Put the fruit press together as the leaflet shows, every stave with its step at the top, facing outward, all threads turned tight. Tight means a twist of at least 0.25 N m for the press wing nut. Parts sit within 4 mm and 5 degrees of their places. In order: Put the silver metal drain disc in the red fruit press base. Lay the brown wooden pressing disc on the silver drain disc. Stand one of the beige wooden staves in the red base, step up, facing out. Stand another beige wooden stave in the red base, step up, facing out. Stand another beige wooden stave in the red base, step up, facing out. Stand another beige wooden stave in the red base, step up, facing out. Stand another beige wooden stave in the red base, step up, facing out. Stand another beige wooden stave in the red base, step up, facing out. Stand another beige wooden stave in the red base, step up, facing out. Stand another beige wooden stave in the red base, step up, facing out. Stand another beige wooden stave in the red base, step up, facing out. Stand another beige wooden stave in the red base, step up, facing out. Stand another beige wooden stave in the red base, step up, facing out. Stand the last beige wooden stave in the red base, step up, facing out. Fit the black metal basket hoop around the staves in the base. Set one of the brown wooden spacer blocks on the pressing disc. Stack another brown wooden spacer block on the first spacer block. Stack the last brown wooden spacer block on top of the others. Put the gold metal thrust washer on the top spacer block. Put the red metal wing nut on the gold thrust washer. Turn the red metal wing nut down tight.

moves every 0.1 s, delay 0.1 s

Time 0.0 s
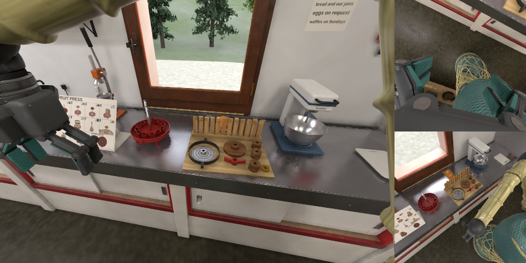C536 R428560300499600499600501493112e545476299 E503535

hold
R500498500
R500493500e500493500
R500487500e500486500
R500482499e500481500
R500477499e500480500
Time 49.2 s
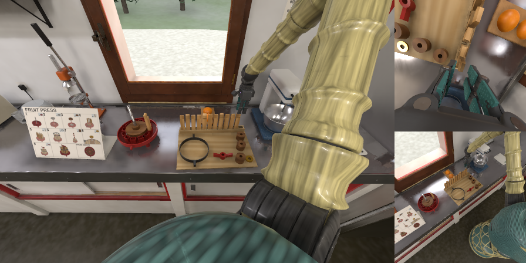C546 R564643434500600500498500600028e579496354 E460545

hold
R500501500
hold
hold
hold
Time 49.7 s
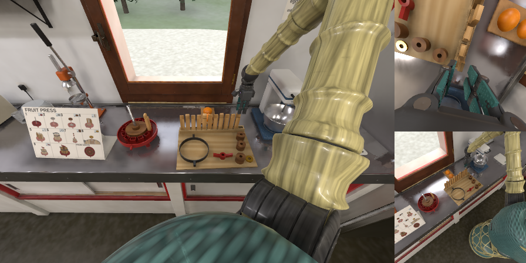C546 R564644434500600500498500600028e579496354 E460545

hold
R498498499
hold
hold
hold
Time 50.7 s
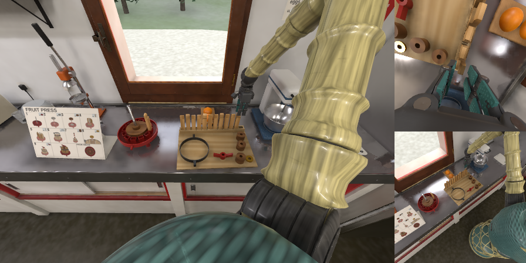C546 R564649434500600500498500600028e579499357 E460545

R499510499
hold
R499498498
hold
R499499499500500500472
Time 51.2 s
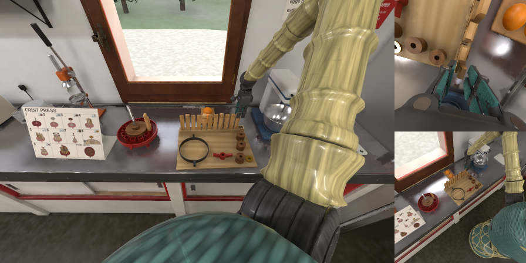C546 R564652433500600500498500600028e578501358 E460545

hold
hold
hold
hold
hold
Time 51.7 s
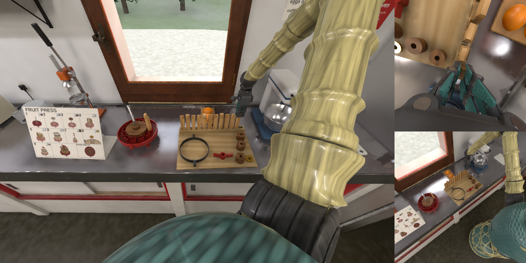C546 R564652434499600500498500600011e580501358 E460545

R500492499
R500482499
R499469499
R499460499
R499456499
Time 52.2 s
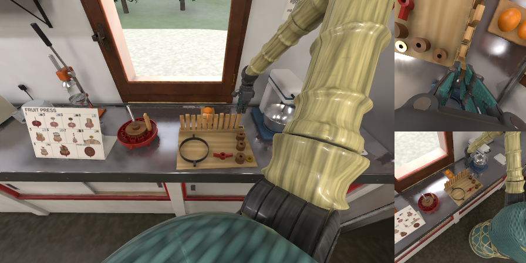C546 R564640433499600500498500600011e580494351 E460545

R499456498
R499456499
R499457500
R500457500
R499458500
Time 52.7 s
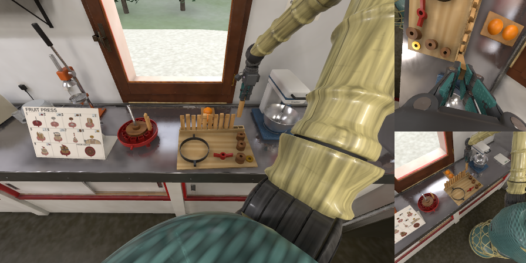C546 R564616434499600500498500600011e582484340 E460545

R496461499500499499500
R490465499500496499500e488485487
R479474499500492500500e486489493
R466482499499488500500
R455492499499483500500
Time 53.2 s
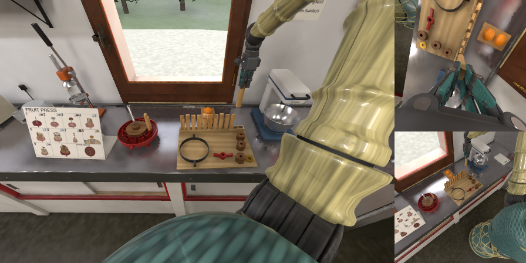C546 R555599434500600500486500599011e577477334 E460545

R446500499500478500500
R441503499500477500500
R440502498500477501500
R439502498500476501500
R441503498500476501500e481506516
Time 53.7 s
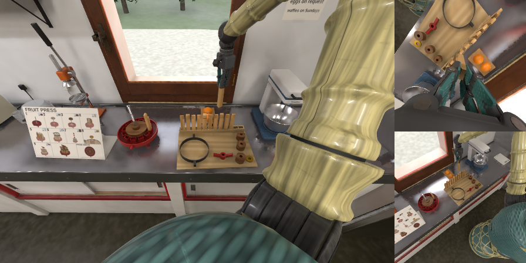C546 R524600433501600500445501584011e569479341 E460545

R441503498500477501500e479507517
R440504498500477501500e480509518
R441505498500477501500
R441507499500477501500
R441510499500477501500
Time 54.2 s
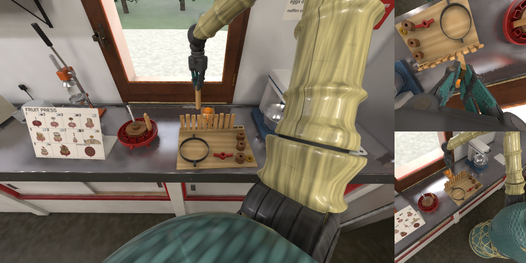C546 R491603433501600500414501552011e555484351 E460545

R442512499500477501500
R442513498500477501500e468515519
R443514498500477501500
R442515498500477501500
R443516498500478501500
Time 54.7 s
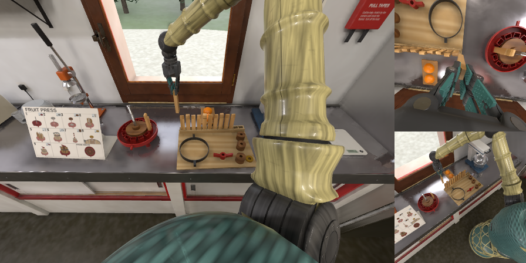C546 R459610433501600499400501510011e537494363 E460545

R443517499501478501500
R443517499501477501500e460521514
R442516498500477501500
R443515498500478501500
R452516498500481501500
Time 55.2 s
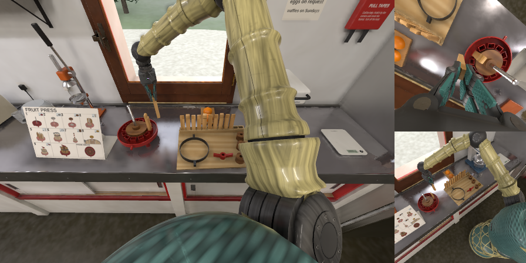C546 R428619432501600499406500467011e515507371 E460545

R463516499500485501500
R478517500501491501500
R490517500501496501500
R496515500
R499512500
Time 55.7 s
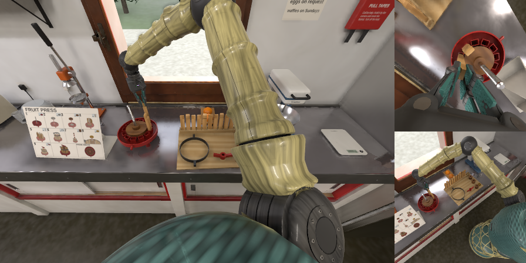C546 R417628432500600500412500453011e507514374 E460545

R500508500
R500504499
R500502499
Re496499498
hold
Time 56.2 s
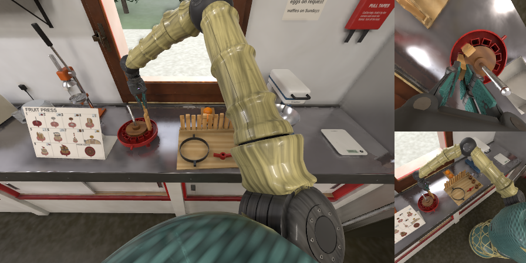C546 R416631432500600500412500453011e505516375 E460545

hold
hold
hold
hold
R501500500
R502500500
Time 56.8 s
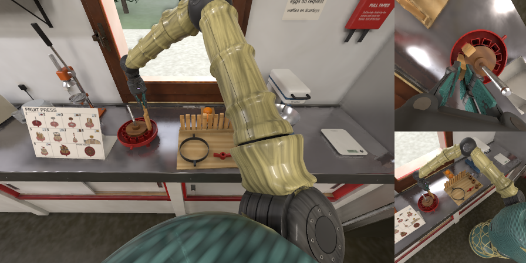C546 R417631432500600500412500453011e505516374 E460545

hold
hold
hold
R499504499
R498509498
